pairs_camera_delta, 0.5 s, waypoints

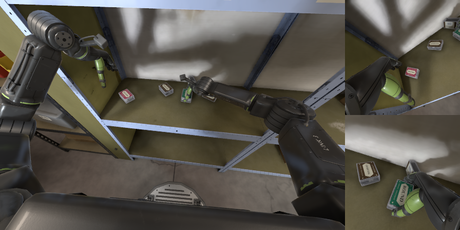R 88 -126 739, -34 46 82, 25 -80 55, 83, tips 15 -2 125, 21 95 125, 4 96 125, -13 97 121, -28 92 108. L -269 -165 510, 0 62 79, -8 79 -61, 96, tips 15 12 123, 21 -106 124, 4 -106 125, -13 -107 122, -28 -104 102. Camera 542, 0 -61 -79

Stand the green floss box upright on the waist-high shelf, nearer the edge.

R: position x=-4 y=-4 z=-23 rotation rx=-10.2 ry=-0.6 rz=+15.7 grip=-15 thumb thumb_x=+0 thumb_y=+19 thumb_z=+1 index index_x=+0 index_y=-10 index_z=+1 middle middle_x=+0 middle_y=-4 middle_z=+0 ring ring_x=+0 ring_y=-3 ring_z=+0 little little_x=+0 little_y=+1 little_z=+0 | L: position x=+0 y=+0 z=+0 rotation rx=+0.1 ry=+0.0 rz=+0.0
